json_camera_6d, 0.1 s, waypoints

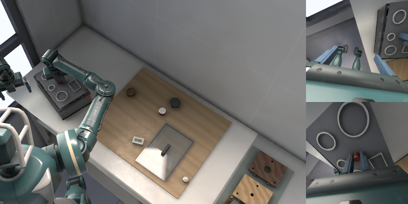R -470 -106 1752, -1 46 89, 95 -28 16, 19. L -627 -39 1579, -3 51 86, 93 -30 21, 110. Base. Camera 2386, 3 -51 -86
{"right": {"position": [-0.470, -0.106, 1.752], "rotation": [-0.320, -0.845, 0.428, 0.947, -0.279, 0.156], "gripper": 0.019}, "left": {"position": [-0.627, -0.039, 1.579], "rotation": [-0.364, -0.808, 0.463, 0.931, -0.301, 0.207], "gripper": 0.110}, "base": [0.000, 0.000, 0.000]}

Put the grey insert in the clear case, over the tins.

{"right": {"position": [-0.470, -0.101, 1.749], "rotation": [-0.320, -0.845, 0.428, 0.947, -0.279, 0.156], "gripper": 0.010}, "left": {"position": [-0.627, -0.039, 1.579], "rotation": [-0.364, -0.808, 0.463, 0.931, -0.301, 0.207], "gripper": 0.110}, "base": [0.000, 0.000, 0.000]}
